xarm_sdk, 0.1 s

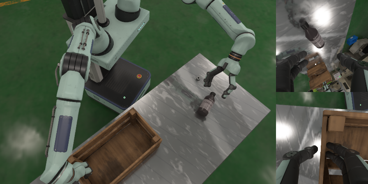R 417 -820 922, 0 0 -100, 33 94 0, 24, tips 0 -24 177, 15 22 178, -15 22 178. L 787 -93 954, 0 -65 -76, 82 -43 37, 94, tips 0 59 177, 15 -57 178, -15 -57 178. Camera 678 -734 1889, -23 39 -89, 86 51 0
right.set_servo_cartesian([417.2, -820.4, 921.8, 179.8, -0.1, 160.9])
right.set_gripper_position(131)
right.move_thumb(0.0, -23.9, 176.6)
right.move_index(15.2, 22.1, 178.2)
right.move_middle(-15.2, 22.1, 178.2)
left.set_servo_cartesian([787.1, -93.1, 954.2, 154.1, 32.2, 47.9])
left.set_gripper_position(524)
left.move_thumb(0.0, 59.1, 176.9)
left.move_index(15.2, -57.2, 178.2)
left.move_middle(-15.2, -57.2, 178.2)

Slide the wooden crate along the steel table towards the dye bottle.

right.set_servo_cartesian([417.3, -820.3, 921.9, 179.8, -0.1, 160.9])
right.move_thumb(0.0, -23.6, 176.5)
right.move_index(15.2, 22.3, 178.3)
right.move_middle(-15.2, 22.3, 178.3)
left.set_servo_cartesian([791.4, -86.6, 934.4, 156.6, 40.1, 56.2])
left.set_gripper_position(527)
left.move_thumb(0.0, 59.4, 176.9)
left.move_index(15.2, -57.3, 178.1)
left.move_middle(-15.2, -57.6, 178.2)
